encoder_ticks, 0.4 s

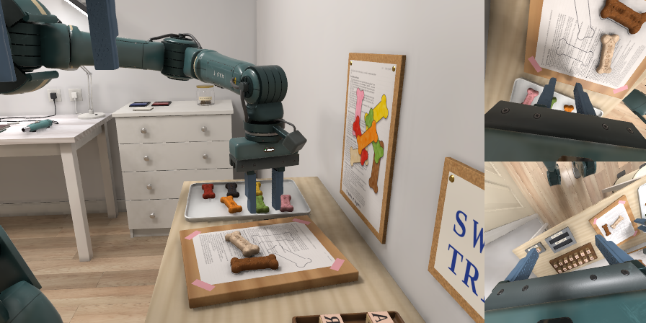R joints 125 33 -99 102 -59 94 -112, 402 -109 316, 0 0 -100, 0 100 0, 110. L joints 80 45 -90 90 -97 83 -14, 503 233 54, 0 0 -100, -87 -49 0, 35. Torso joints 413. Base. Camera 599 -361 322, -21 93 -30, 98 22 -2
3474,2419,917,3207,1375,3117,773,110,2963,2555,1023,3075,944,2997,1884,35,413,0,0,2048

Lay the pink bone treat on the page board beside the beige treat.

3474,2420,917,3207,1375,3118,772,110,2963,2625,1031,2958,965,2989,1502,35,413,0,0,2048
